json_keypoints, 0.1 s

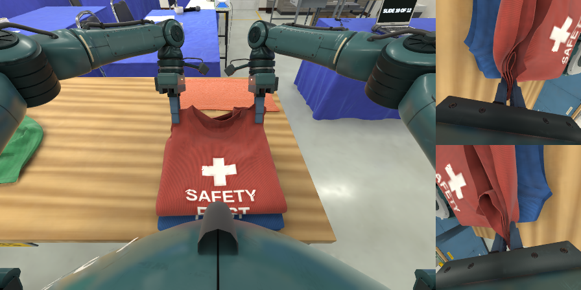R 509 -117 894, -47 -2 -88, 88 1 -47, 8. L 505 120 897, -46 -1 -89, -89 1 46, 8. Base. Head 0 48. Camera 108 0 1224, 67 0 -74, 0 -100 0
{"right": {"points": [564.8, -115.5, 1000.5, 496.3, -117.4, 901.0, 521.1, -117.2, 887.9]}, "left": {"points": [560.0, 121.4, 1004.0, 493.0, 120.2, 903.5, 517.6, 120.0, 890.9]}, "base": [0.0, 0.0, 0.000], "head": [0.000, 0.839]}

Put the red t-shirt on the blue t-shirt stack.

{"right": {"points": [573.8, -115.5, 988.0, 504.4, -117.4, 889.1, 529.2, -117.2, 875.7]}, "left": {"points": [571.0, 121.4, 990.9, 502.3, 120.2, 891.6, 526.6, 120.0, 878.6]}, "base": [0.2, 0.0, 0.000]}
